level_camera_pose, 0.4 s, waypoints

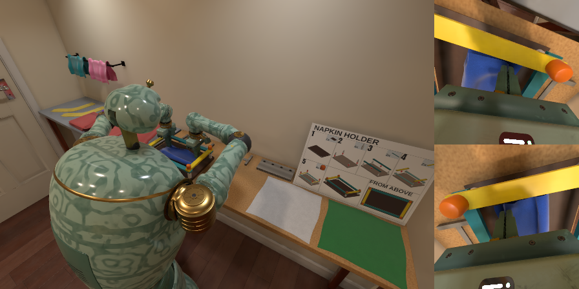R -108 646 830, -1 100 -1, -51 -2 -86, 2. L -281 646 936, 0 100 -2, 44 2 90, 2. Base. Camera 687, 0 57 82, 100 0 0
R473662457499600499449498414002 L430662484500600498544502590002 B500500500

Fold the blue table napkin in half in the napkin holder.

R473662458500600500449500414003 L430662485500600500544500590000
